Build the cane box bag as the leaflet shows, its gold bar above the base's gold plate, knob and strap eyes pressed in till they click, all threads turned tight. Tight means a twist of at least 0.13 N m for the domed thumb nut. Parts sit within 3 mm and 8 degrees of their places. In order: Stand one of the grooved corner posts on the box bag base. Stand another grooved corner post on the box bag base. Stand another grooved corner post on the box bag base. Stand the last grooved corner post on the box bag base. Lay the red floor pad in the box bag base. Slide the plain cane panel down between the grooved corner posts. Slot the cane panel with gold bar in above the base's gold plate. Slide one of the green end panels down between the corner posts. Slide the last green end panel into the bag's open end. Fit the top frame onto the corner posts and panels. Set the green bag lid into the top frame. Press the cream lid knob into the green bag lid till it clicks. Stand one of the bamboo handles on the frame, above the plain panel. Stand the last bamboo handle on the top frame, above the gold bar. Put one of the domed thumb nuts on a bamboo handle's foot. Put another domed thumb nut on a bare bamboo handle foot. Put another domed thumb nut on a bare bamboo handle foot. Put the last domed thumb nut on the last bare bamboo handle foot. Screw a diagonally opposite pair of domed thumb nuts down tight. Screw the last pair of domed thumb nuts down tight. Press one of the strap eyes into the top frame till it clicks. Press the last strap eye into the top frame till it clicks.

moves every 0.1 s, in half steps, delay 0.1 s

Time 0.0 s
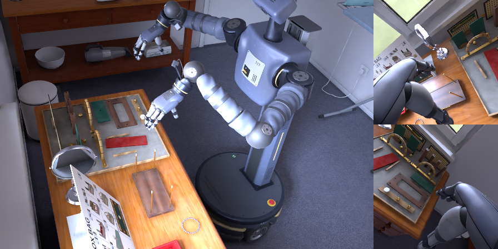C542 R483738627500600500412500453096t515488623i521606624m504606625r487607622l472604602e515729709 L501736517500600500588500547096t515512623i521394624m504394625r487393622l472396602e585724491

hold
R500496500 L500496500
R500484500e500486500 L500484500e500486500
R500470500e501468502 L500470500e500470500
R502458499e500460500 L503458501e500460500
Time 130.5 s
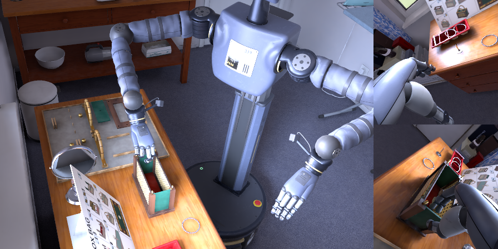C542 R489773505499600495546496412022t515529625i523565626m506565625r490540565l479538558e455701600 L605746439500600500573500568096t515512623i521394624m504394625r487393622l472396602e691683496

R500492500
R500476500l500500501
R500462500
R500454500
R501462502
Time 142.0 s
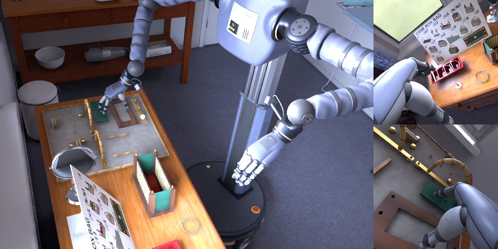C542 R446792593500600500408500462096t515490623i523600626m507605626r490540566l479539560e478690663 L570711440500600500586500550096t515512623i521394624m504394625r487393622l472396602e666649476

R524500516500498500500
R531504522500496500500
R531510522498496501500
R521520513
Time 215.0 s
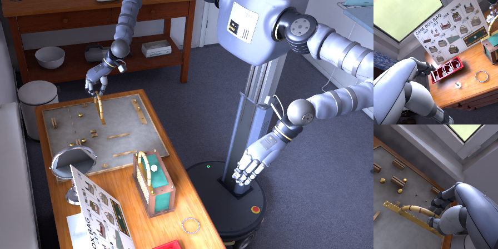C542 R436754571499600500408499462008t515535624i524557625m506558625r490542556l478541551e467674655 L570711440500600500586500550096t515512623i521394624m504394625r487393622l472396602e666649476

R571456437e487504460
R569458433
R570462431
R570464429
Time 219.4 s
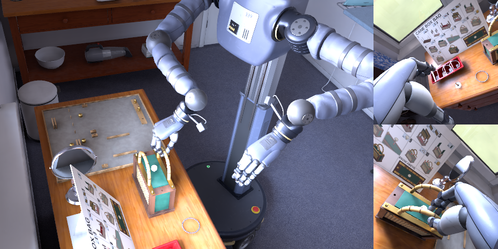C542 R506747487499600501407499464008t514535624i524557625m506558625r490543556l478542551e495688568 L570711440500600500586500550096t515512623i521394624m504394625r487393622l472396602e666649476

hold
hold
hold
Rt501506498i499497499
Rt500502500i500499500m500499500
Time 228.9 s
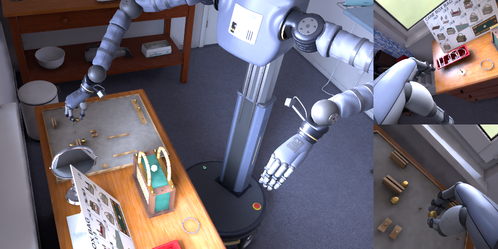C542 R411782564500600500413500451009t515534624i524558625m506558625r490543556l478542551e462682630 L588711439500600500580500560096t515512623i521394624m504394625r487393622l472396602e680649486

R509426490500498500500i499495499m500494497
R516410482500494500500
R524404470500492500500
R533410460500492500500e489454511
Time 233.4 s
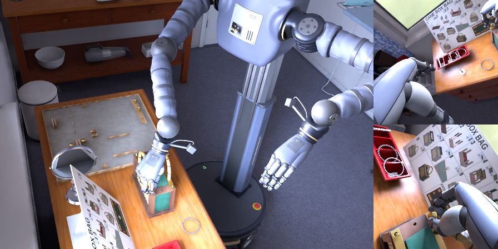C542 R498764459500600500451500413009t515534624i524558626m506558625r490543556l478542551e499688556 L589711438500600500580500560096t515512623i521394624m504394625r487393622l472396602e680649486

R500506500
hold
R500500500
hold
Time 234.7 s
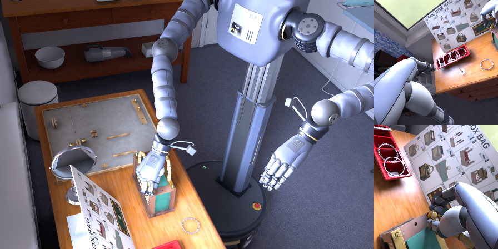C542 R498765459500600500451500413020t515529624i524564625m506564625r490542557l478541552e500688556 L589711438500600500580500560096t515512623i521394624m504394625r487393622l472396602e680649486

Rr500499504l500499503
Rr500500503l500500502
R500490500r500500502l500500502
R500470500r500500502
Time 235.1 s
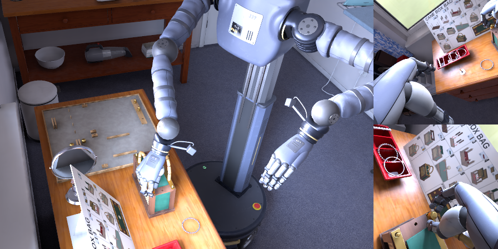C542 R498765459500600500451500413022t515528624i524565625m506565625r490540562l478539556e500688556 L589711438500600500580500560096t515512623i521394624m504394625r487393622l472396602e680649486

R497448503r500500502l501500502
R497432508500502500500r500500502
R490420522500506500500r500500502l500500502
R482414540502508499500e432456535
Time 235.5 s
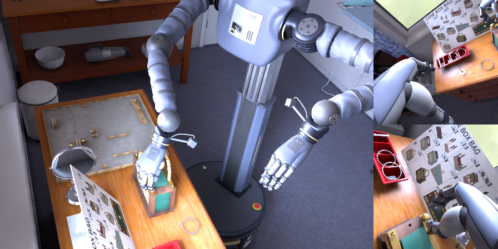C542 R497753460500600499450499414022t515528624i524565625m506565625r490540565l479539558e490682559 L589711438500600500580500560096t515512623i521394624m504394625r487393622l472396602e680649486

R473418559502510499500l500500501e426454545
R467432575502512499500e427464557
R459450587502514499500e431476568
R452468592502516499500e437484577
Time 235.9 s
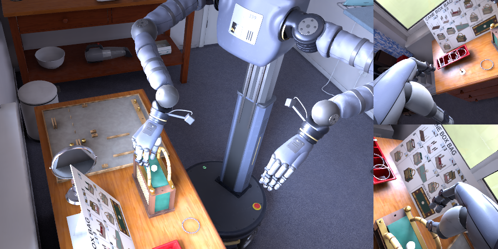C542 R491736474500600499443499418022t515528624i524565625m506565625r490540566l479539559e475674572 L589711438500600500580500560096t515512623i521394624m504394625r487393622l472396602e680649486

R447486594502516499500e445490580
R445500595502518499500e452496581
R442512592502518499500e459498583
R440524589502518499500
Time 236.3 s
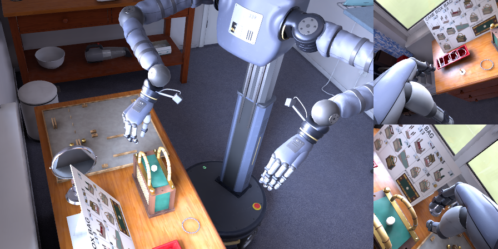C542 R480734494500600500433499426022t515528624i524565625m506565625r490540566l479539559e464673589 L589711438500600500580500560096t515512623i521394624m504394625r487393622l472396602e680649486

R438532585502518499500
R437540581502518499500
R434546574500518500500e488510568
R433554568500518500500e493510560
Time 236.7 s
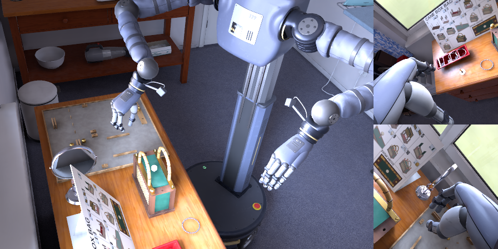C542 R466741513500600500423500436022t515528624i524565625m506565625r490540566l479539559e460676606 L589711438500600500580500560096t515512623i521394624m504394625r487393622l472396602e680649486

R435562561500518500500e497514549
R433568552500518500500
R432572544500518500500
R433576537500516500500
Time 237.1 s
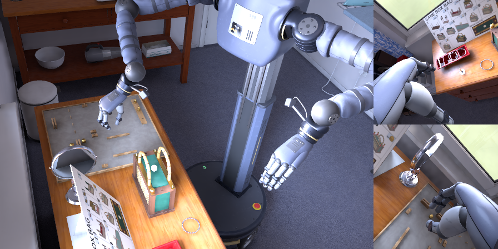C542 R451755525500600500415500447022t515528624i524565625m506565625r490540566l479539559e460680615 L589711438500600500580500560096t515512623i521394624m504394625r487393622l472396602e680649486

R436580528500514500500
R436586519500514500500e514532481
R438588507501514502500e520536465
R442588497501512502500e528542453
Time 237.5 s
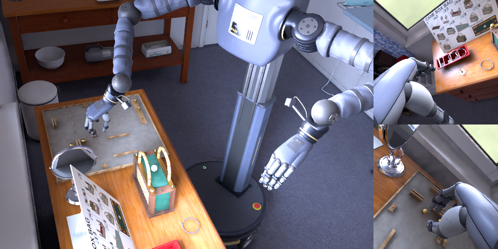C542 R437773531501600500410501457022t515528624i524565625m506565625r490540566l479539559e464687611 L589711439500600500580500560096t515512623i521394624m504394625r488393622l472396602e680649486

R453582492498508501500e531542450
R467568490498504501500
R482544493
R494518496
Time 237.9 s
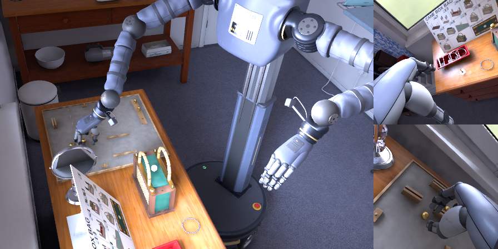C542 R428790529501600500408501461022t515528624i524565625m506565625r490540566l479539559e470695602 L589711438500600500580500560096t515512623i521394624m504394625r487393622l472396602e680649486

hold
hold
hold
R500512500
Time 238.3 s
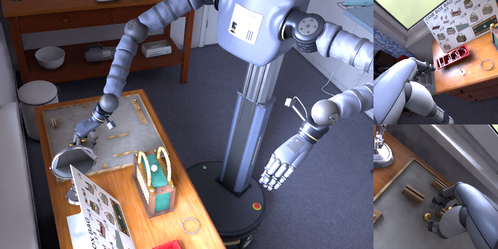C542 R427791529500600500408500461022t515528624i524565625m506565625r490540566l479539559e470695602 L589711438500600500580500560096t515512623i521394624m504394625r487393622l472396602e680649486

R500526500
R502528499
R501522497
R500512500
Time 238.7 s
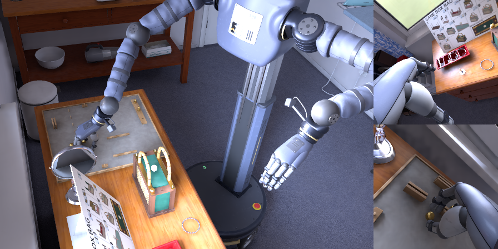C542 R427795529500600500408500461022t515528624i524565625m506565625r490540566l479539559e473698598 L589711438500600500580500560096t515512623i521394624m504394625r487393622l472396602e680649486

hold
hold
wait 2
Rt500504500i500496500m500496500
Rt500505500i500495500
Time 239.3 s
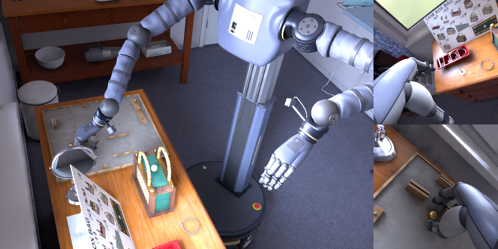C542 R427796529500600500408500461022t515528624i524565625m506565625r490540566l479539559e473699598 L589711438500600500580500560096t515512623i521394624m504394625r487393622l472396602e680649486

Rt500505500i500495500m500495500
Rt500505500i499494500m500495500
Rt500505500i499494500m500495500
Rt500502499i500499499m500500499
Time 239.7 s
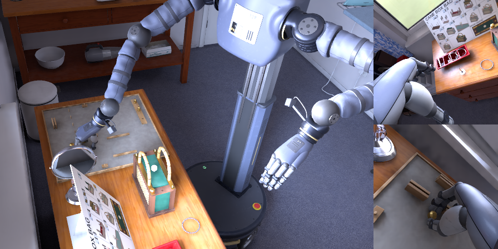C542 R427796529500600500408500461012t515532625i524559626m506559625r490540566l479539559e473699598 L589711438500600500580500560096t515512623i521394624m504394625r487393622l472396602e680649486

Rt501507498i499498499m500499499r500500499l500500499
Rt501511496i499496498m500497498r500500497l501500497
hold
Rt501510497i499494498m499495498r500500497l501501497
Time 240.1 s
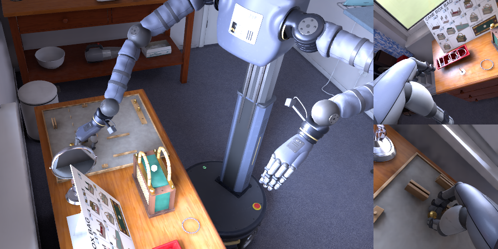C542 R427796529500600500408500461010t515534624i524559626m507559625r490540564l479539557e473699598 L589711438500600500580500560096t515512623i521394624m504394625r487393622l472396602e680649486

Rr500500497
Rl500500498
Rr500500497l500500498
R500498500
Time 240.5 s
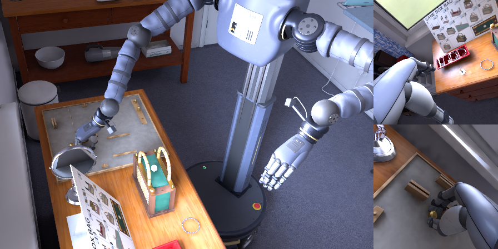C542 R427796529500600500408500461009t515534624i524559625m506559625r491540561l479539555e473699598 L589711438500600500580500560096t515512623i521394624m504394625r487393622l472396602e680649486

R500480500t500509497r500501497l500501498
R500456500
R504430500500498500500
R511410500500496500500r499501499l500501499e459448541
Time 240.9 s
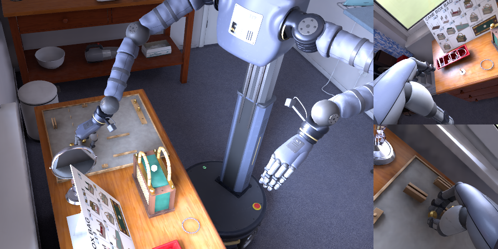C542 R428790529500600500408500461009t515534624i524558625m506559625r491541558l479540552e469694604 L589711438500600500580500560096t515512623i521394624m504394625r487393622l472396602e680649486

R521400498500492500500e460444539
R531400496500490500500e467446540
R543404493502488499500r500501499l500501499e474450535
R552408489502488499500e481456526
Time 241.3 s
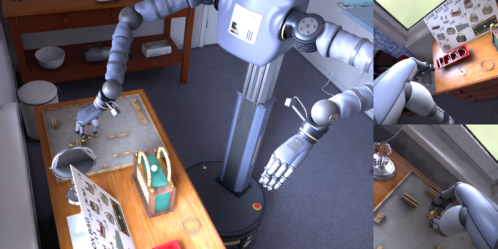C542 R433769528499600499410499456009t515534624i524558625m506559625r490541557l478541552e462683612 L589711438500600500580500560096t515512623i521394624m504394625r487393622l472396602e680649486

R560414483501486497500e485462515
R567420478499484498500e489468505
R573428471500484500500e492474492
R577436467502484499500
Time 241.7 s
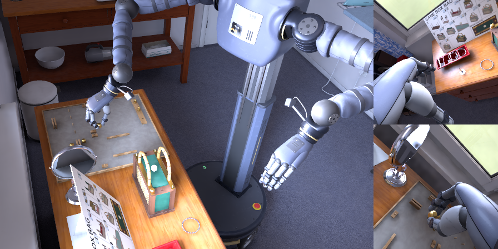C542 R446750524499600499416499446009t515534624i524558625m506559625r490542556l478542551e459675614 L589711438500600500580500560096t515512623i521394624m504394625r487393622l472396602e680649486

R581446461502484499500
R583452454500484500500
R585460449499484498500e506490447
R586466446501482497500t499509498r500501500e509490440
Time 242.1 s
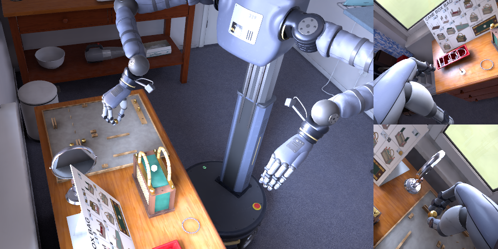C542 R464739515499600499423499437009t515534624i524558625m506559625r490542556l478542551e459673605 L589711438500600500580500560096t515512623i521394624m504394625r487393622l472396602e680649486

R583472440502482499500e515496433
R582480437500484500500e521500428
R580488433500484500500e527500425
R579496431500484500500
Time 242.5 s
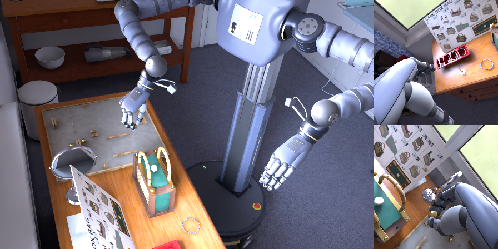C542 R482734502500600500431500427009t514534624i524558625m506559625r490543556l478542551e464673590 L589711438500600500580500560096t515512623i521394624m504394625r487393622l472396602e680649486

R578504428500484500500
R575512427499484498500
R571524426497486499500e552514428
R564534427498488501500
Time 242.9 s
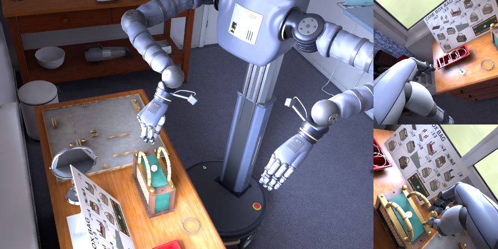C542 R499735486500600500441501420009t514534624i524558625m506559625r490543556l478542551e474676573 L589711438500600500580500560096t515512623i521394624m504394625r487393622l472396602e680649486

R557548430498488501500
R549564438500488500500
R535576450498490501500
R524580464498492501500
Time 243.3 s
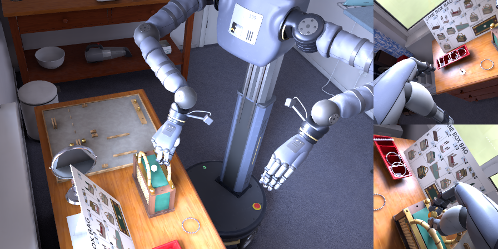C542 R511747471500600501448501415009t514534624i524558625m506559625r490543556l478542551e488683562 L589711438500600500580500560096t515512623i521394624m504394625r487393622l472396602e680649486

R512570482
R504550494e527536502
R499526498
R498510501
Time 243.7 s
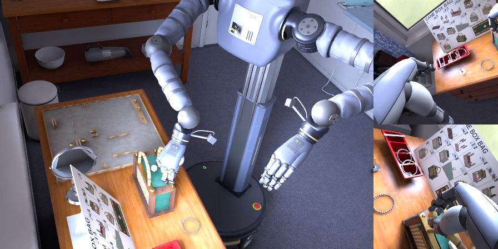C542 R514760467500600501450501413009t514534624i524558625m506559625r490543556l478542551e495690560 L589711438500600500580500560096t515512623i521394624m504394625r487393622l472396602e680649486

hold
hold
R504506500
R508512499
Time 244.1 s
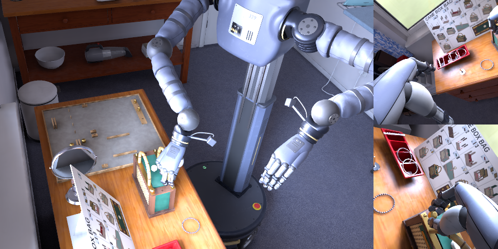C542 R513761467500600500450500413009t514534624i524558625m506559625r490543556l478542551e495690560 L589711438500600500580500560096t515512623i521394624m504394625r487393622l472396602e680649486

R507510497
R506504498e509512505
R502502499500498500500e506516508
R501502502e505514507
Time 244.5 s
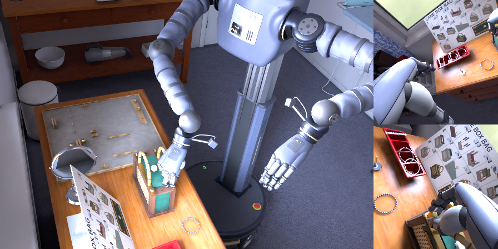C542 R515763466500600500450500413009t514534624i524558625m506559625r490543556l478542551e497693560 L589711438500600500580500560096t515512623i521394624m504394625r487393622l472396602e680649486

R498502501
R500504500
R500506500
R500506500
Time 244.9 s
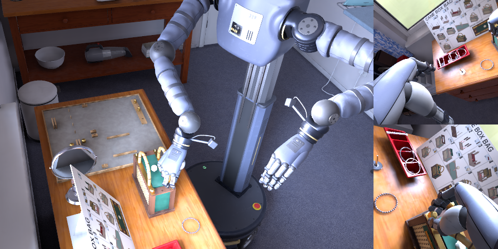C542 R515763466500600500451500413009t514534624i524558625m506559625r490543556l478542551e498694561 L589711438500600500580500560096t515512623i521394624m504394625r487393622l472396602e680649486

R500506500
R501506502
Rt502509497
hold
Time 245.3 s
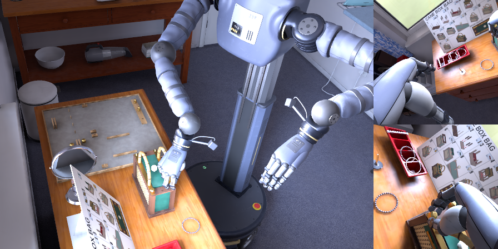C542 R515765466500600500451500413009t514534624i524558625m506559625r490543556l478542551e499694561 L589711438500600500580500560096t515512623i521394624m504394625r487393622l472396602e680649486

R500500500
hold
Rt501507498i499496499m500496499
Rt500502500i500499500m500499500
Rt500499500i500501500m500501500
Rt500498500i500502500m500502500
Rt500497500i500504500m500504500
Rt500496500i500505500m500504500
Rt501497500i500505500m500504500r500499502l501498502
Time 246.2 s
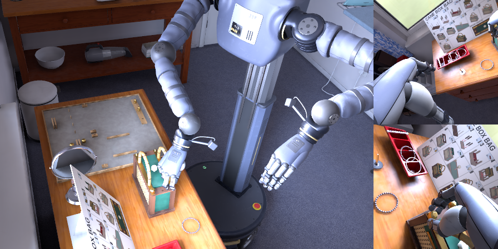C542 R515765466500600500451500413017t514530624i524562625m505563625r490543556l478542551e499694561 L589711438500600500580500560096t515512623i521394624m504394625r487393622l472396602e680649486

Rt501498500r500498506l500499503
Rm501501500r500499504l501498506
Rl500499503
R500496500r500500502l501498503
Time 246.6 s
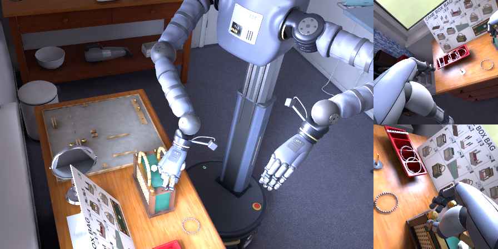C542 R515765466500600500451500413022t515529624i524565625m506565625r490541561l479540556e499694561 L589711438500600500580500560096t515512623i521394624m504394625r487393622l472396602e680649486

R500480500l500499503
R498458501r500500502
R493440505500504500500r500500502
R489428509500508500500l500500501
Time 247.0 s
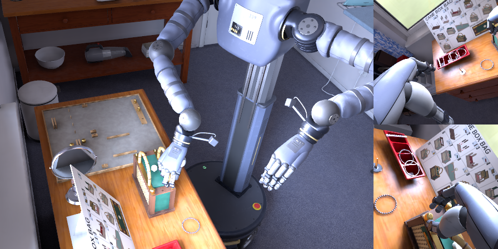C542 R515757467500600500450500413022t515529624i524565625m506565625r490541563l478539559e495692561 L589711438500600500580500560096t515512623i521394624m504394625r487393622l472396602e680649486

R473418518500520500500r500500502e462466508
R458416529500530500500e459464511
R440424539500538500500r500499501e458470518
R429436548502544499500r500499501e458476524
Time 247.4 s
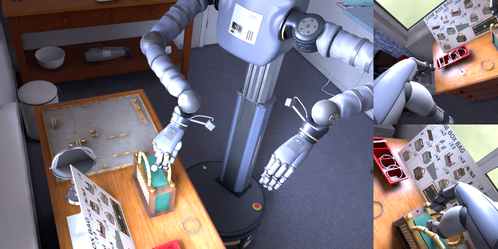C542 R506739472500600499433499425022t515529624i524565625m506565625r490541565l478539559e486685564 L589711438500600500580500560096t515512623i521394624m504394625r487393622l472396602e680649486

R421450553502546499500e462482527
R417460555502548499500e465488530
R413468557500552500500e469490529
R412474559500556500500
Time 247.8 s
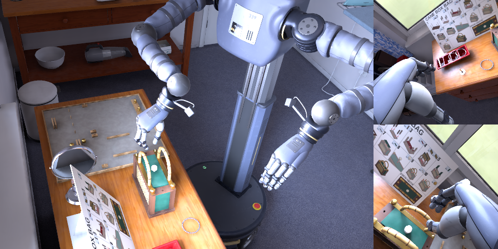C542 R488730484500600499411500454022t515529624i524565625m506565625r490540566l478539559e478682571 L589711438500600500580500560096t515512623i521394624m504394625r487393622l472396602e680649486

R412480559502556499500
R410486560502556499500
R410490560503558501500e482494523
R410492560503558501500e483492520
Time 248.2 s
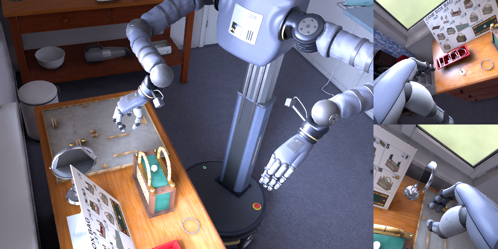C542 R469726497500600499400500495022t515529624i524565625m506565625r490540566l478539559e474681577 L589711438500600500580500560096t515512623i521394624m504394625r487393622l472396602e680649486

R408494559500558500500e483494522
R410496560500558500500
R410498560502556499500
R410500560502554499500
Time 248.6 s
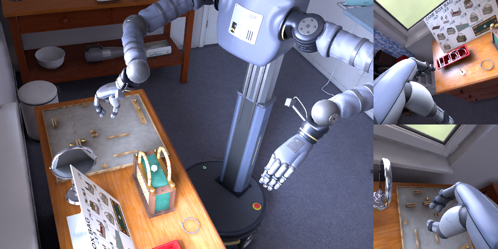C542 R449725510501600500407501538022t515529624i524565625m506565625r490540566l478539559e470681582 L589711438500600500580500560096t515512623i521394624m504394625r487393622l472396602e680649486

R412502559501550502500
R412502559501548502500e489488509
R410504560500546500500e489484509
R410506560500542500500e492484506
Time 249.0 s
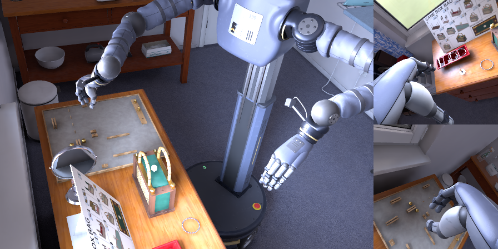C542 R430726524501600500428501569022t515529624i524565625m506565625r490540566l478539559e468678584 L589711438500600500580500560096t515512623i521394624m504394625r487393622l472396602e680649486

R412512559501538502500
R417514555501532502500
R434518544501520502500
R452520531501508502500
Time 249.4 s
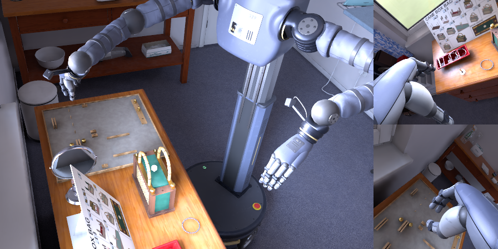C542 R412729536500600500446500584022t515529624i524565625m506565625r490540566l478539559e468676583 L589711438500600500580500560096t515512623i521394624m504394625r487393622l472396602e680649486

R477514517
R493504505
hold
hold
R500502500 L500502500
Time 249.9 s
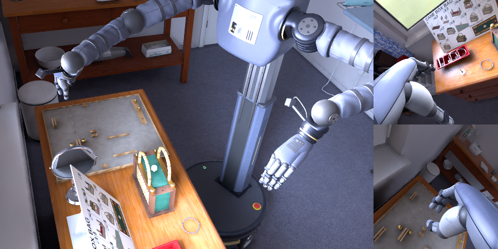C542 R409731538500600500446500584022t515529624i524565625m506565625r490540566l478539559e468676583 L589711438500600500580500560096t515512623i521394624m504394625r487393622l472396602e680649486

R500508500e498506501 L500508500e500508500
R500518500e498516501 L500518500e500520500
R500528500e498528501 L500528500e500530500
R500536500e500538500 L500536500e500538500
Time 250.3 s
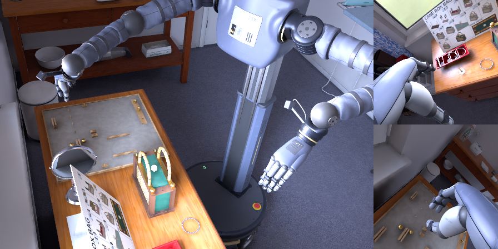C542 R409735538500600500446500584022t515529624i524565625m506565625r490540566l478539559e468679583 L589715438500600500580500560096t515512623i521394624m504394625r487393622l472396602e680653486

R500544500e502544499 L500544500e500542500
R500552500e503546497 L500552500e499544498
R500550500e502544499 L501552502e499544498
R500546500e500544500 L498546501e500542500
